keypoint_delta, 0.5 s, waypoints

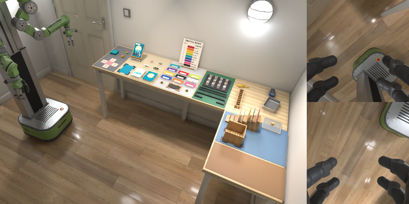R -949 1137 1286, 0 100 0, -6 0 100, 64, tips 18 -40 147, 18 40 146, -18 40 146, -18 -39 147. L -835 1165 2166, 0 100 0, 37 0 -93, 68, tips 18 45 147, 18 -39 141, -18 -39 141, -18 38 141. Base. Camera 1301, 2 68 74, 100 -3 0

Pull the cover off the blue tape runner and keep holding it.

R499500499501499495501499504t500500500i500500500m500500500r500500500 L498499499494501518508501482t500489488i500510489m500510489r500491489 B500500500
